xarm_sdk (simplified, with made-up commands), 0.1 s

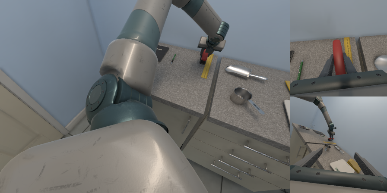R 684 -69 199, 14 99 -7, 93 -11 36, 128. L 686 671 63, 40 49 -77, 77 -63 -1, 35. Camera 79 75 504, 19 62 -76, 95 -30 0
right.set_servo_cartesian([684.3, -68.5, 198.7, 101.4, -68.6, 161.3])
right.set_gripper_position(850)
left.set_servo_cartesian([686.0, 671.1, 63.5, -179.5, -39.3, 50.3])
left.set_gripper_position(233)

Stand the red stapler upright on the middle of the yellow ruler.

right.set_servo_cartesian([684.0, -68.3, 199.0, 101.2, -68.6, 161.4])
left.set_servo_cartesian([695.7, 628.9, 57.9, -180.4, -39.0, 45.3])
left.set_gripper_position(160)
